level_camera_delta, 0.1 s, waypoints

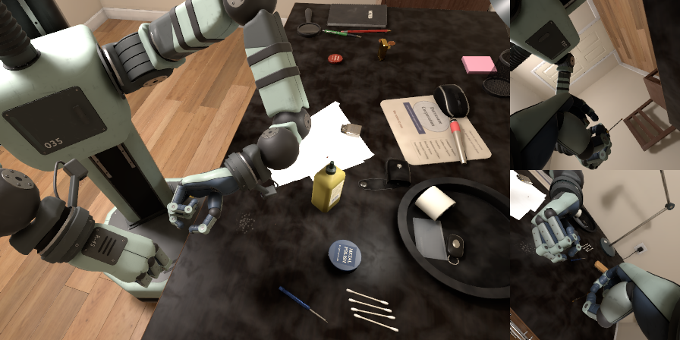R -189 418 149, 0 100 0, 97 0 -24, 0, tips 15 31 90, 16 45 92, 5 37 53, -9 35 48. L -152 425 208, -37 24 -90, 93 8 -36, 4, tips 15 -27 91, 15 -50 92, 6 -37 60, -9 -34 54. Camera 603, -7 80 60, 100 9 0

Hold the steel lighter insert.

R501500500500501500501t500505498i500495497m500500500r500500500 L552512564523478508507t499505500i499495500m499500501r500500501
